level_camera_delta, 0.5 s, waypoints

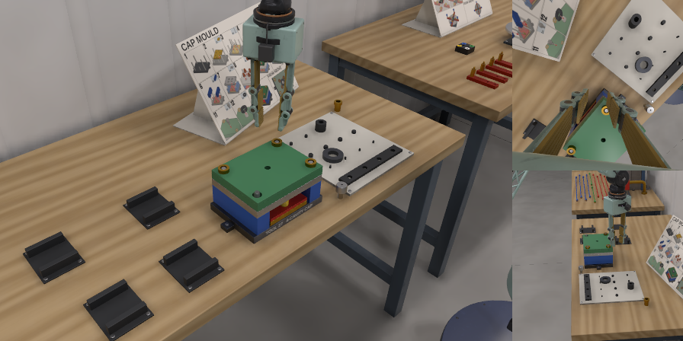R 38 629 1064, -1 100 -1, 95 0 -31, 46. Camera 780, 0 60 80, 100 0 0

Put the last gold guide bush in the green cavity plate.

R615527664501500499500
